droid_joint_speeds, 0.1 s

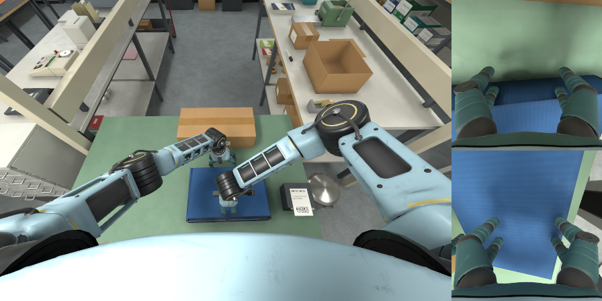R joints 75 8 -128 105 -123 58 112, 281 -9 124, 6 0 -100, -100 -2 -6, 85, tips 18 -51 131, 19 50 131, -19 50 131, -19 -50 131. L joints 45 1 -76 42 -124 60 -47, 476 10 54, -1 -14 -99, 2 -99 14, 100, tips 19 58 131, 19 -58 131, -19 -58 131, -19 58 131. Torso joints 920. Base. Head 0 60. Camera 121 0 803, 50 0 -87, 0 -100 0

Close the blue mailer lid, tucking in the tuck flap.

[-0.04, -0.02, 0.00, -0.09, 0.06, -0.05, -0.08, 0.25, 0.000, 0.000, 0.000, 0.000, 0.000, 0.000, 0.000, 0.000, 0.000, 0.000, 0.000, 0.000, 0.00, 0.00, 0.00, 0.00, 0.00, 0.00, 0.00, 0.11, 0.000, 0.000, 0.000, 0.000, 0.000, 0.000, 0.000, 0.000, 0.000, 0.000, -0.012, 0.001, 0.000, 0.000, 0.000, 0.00, 0.00, 0.00]
